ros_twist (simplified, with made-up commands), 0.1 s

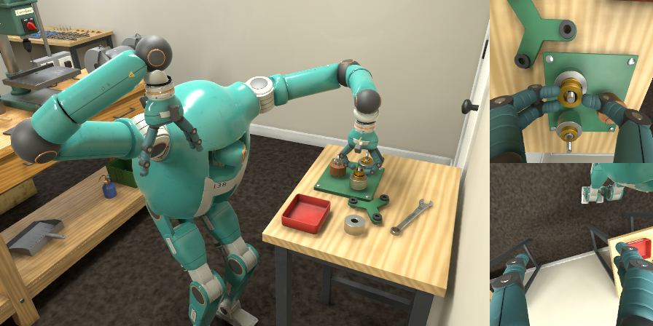R 280 -299 1161, 0 0 -100, 0 100 0, 126, tips 0 -75 146, 12 74 147, -12 74 147. L 469 261 925, -1 1 -100, -97 -24 1, 28, tips 0 22 130, 12 -23 130, -12 -22 131. Base. Camera 957 -749 1591, -61 62 -50, 73 68 -5

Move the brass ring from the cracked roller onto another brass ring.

right_twist: {linear: {x: 0.000, y: 0.000, z: 0.000}, angular: {x: 0.00, y: 0.00, z: 0.00}}
right_gripper: {position: 0.126}
right_thumb: {thumb_x: 0.000, thumb_y: 0.000, thumb_z: 0.000}
right_index: {index_x: 0.000, index_y: 0.000, index_z: 0.000}
right_middle: {middle_x: 0.000, middle_y: 0.000, middle_z: 0.000}
left_twist: {linear: {x: -0.005, y: -0.002, z: -0.039}, angular: {x: 0.00, y: 0.00, z: 0.00}}
left_gripper: {position: 0.013}
left_thumb: {thumb_x: 0.000, thumb_y: 0.000, thumb_z: 0.000}
left_index: {index_x: 0.000, index_y: 0.000, index_z: 0.000}
left_middle: {middle_x: 0.000, middle_y: 0.000, middle_z: 0.000}
cmd_vel: {linear: {x: 0.000, y: 0.000}, angular: {z: 0.00}}
